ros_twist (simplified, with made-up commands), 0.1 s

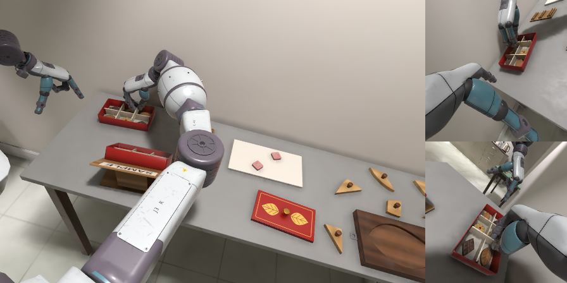R 815 274 57, 5 7 -100, -43 90 4, 0, tips 21 49 153, 34 68 154, 9 68 154. L 638 496 79, -7 2 -100, -97 22 7, 105, tips 70 38 134, 34 -130 154, 8 -44 91. Base. Camera 192 -356 802, 64 27 -72, 52 -84 14

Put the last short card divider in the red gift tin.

right_twist: {linear: {x: 0.001, y: 0.000, z: -0.038}, angular: {x: 0.00, y: 0.00, z: 0.00}}
right_gripper: {position: 0.000}
right_thumb: {thumb_x: 0.000, thumb_y: 0.000, thumb_z: 0.000}
right_index: {index_x: 0.000, index_y: 0.000, index_z: 0.000}
right_middle: {middle_x: 0.000, middle_y: 0.000, middle_z: 0.000}
left_twist: {linear: {x: 0.000, y: 0.000, z: 0.000}, angular: {x: 0.00, y: 0.00, z: 0.00}}
left_gripper: {position: 0.105}
left_thumb: {thumb_x: 0.000, thumb_y: 0.000, thumb_z: 0.000}
left_index: {index_x: 0.000, index_y: 0.000, index_z: 0.000}
left_middle: {middle_x: 0.000, middle_y: 0.000, middle_z: 0.000}
cmd_vel: {linear: {x: 0.000, y: 0.000}, angular: {z: 0.00}}
